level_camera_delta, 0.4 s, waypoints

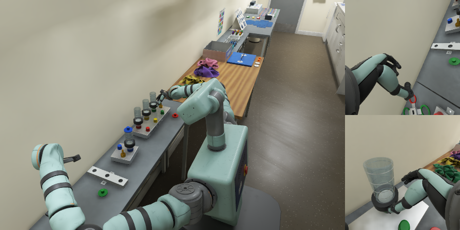R -89 862 1445, -64 77 -2, -3 0 100, 73, tips 11 -5 104, 18 81 105, 4 80 105. L -414 688 613, 0 100 0, 64 0 -76, 29, tips 13 -11 91, 13 -68 92, 5 -36 62. Base. Camera 1764, 1 56 83, 100 -2 0

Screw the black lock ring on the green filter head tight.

R472501482500500501496t502504502i500499500m500499500 L500500500500500499499t500500500i500499500m500500500 B500500500
